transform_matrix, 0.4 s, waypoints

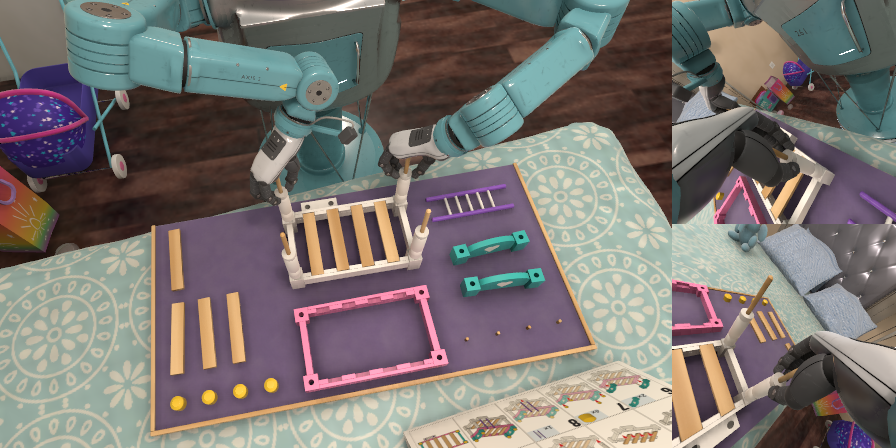R 476 -113 167, 0 0 -100, 48 -88 0, 17, tips 15 31 124, 24 63 125, 6 63 125. L 479 122 166, 1 0 -100, 39 92 0, 17, tips 15 -31 124, 23 -61 125, 7 -63 125. Base. Camera 916 -66 876, -45 5 -89, 18 98 -3
right matrix: 0.880 0.475 0.000 0.476 0.475 -0.880 0.003 -0.113 0.001 -0.003 -1.000 0.167; gripper: 0.017; thumb: 0.015 0.031 0.124; index: 0.024 0.063 0.125; middle: 0.006 0.063 0.125
left matrix: -0.922 0.386 0.006 0.479 0.386 0.922 -0.001 0.122 -0.006 0.001 -1.000 0.166; gripper: 0.017; thumb: 0.015 -0.031 0.124; index: 0.023 -0.061 0.125; middle: 0.007 -0.063 0.125
base: 0.000 0.000 0.000

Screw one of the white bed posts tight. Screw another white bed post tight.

right matrix: 0.986 0.166 0.003 0.477 0.166 -0.986 0.002 -0.114 0.004 -0.001 -1.000 0.166; gripper: 0.003; thumb: 0.018 0.040 0.121; index: 0.024 0.058 0.124; middle: 0.006 0.060 0.124
left matrix: -0.741 0.672 0.000 0.479 0.672 0.741 0.000 0.120 0.000 0.000 -1.000 0.166; gripper: 0.002; thumb: 0.013 -0.040 0.121; index: 0.023 -0.057 0.123; middle: 0.006 -0.058 0.123
